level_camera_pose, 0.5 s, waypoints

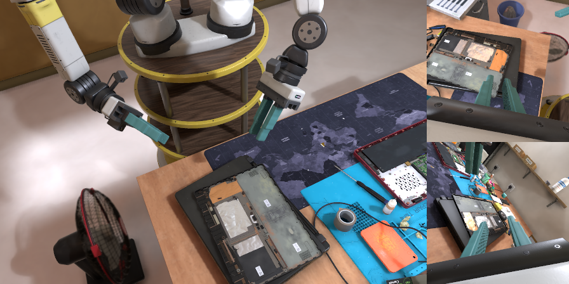R -184 578 513, 81 23 -55, -13 -84 -53, 40. L 64 600 527, -44 80 -39, -51 13 85, 20. Camera 781, -6 76 64, 100 8 0
R454644378581523445487416447040 L516650382456580461449513585020

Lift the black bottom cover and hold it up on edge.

R465658374578525443511404473040 L504674375457589482461500592020
